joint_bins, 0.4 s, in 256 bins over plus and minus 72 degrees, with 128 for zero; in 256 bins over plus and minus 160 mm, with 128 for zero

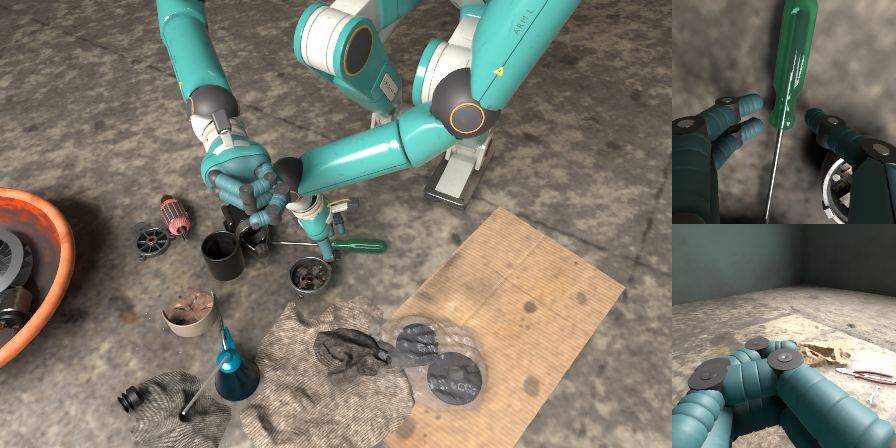R joints 54 39 -38 105 7 3 111, 567 33 378, 58 82 -1, 82 -58 1, 0, tips 0 2 128, 12 -34 62, -12 -34 62. L joints 68 0 -51 49 -156 81 92, 326 -32 28, -29 15 -95, 81 56 -16, 36, tips 0 27 146, 12 -26 147, -12 -26 147. Torso joints 18. Camera 828 325 846, -51 -36 -78, -54 84 -4

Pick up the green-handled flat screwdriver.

128 128 128 128 128 128 128 0 128 128 128 128 128 128 128 128 128 127 127 133 126 125 128 125 72 128 128 128 128 128 128 128 128 128 128
